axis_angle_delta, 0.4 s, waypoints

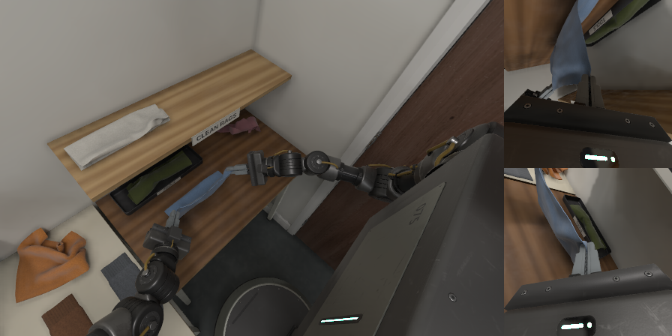R 524 -179 173, 73 56 -39, 62 -31 72, 2. L 522 59 172, 66 -66 -36, 73 46 50, 2. Camera 224 172 868, 30 -49 -82, -73 -67 13

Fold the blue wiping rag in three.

right position: -3.1 0.0 -3.3; rotation: 0.05 1.00 -0.02 2.8; gripper: 0.0
left position: -3.0 0.0 -3.1; rotation: 0.11 0.98 -0.14 3.7; gripper: 0.0
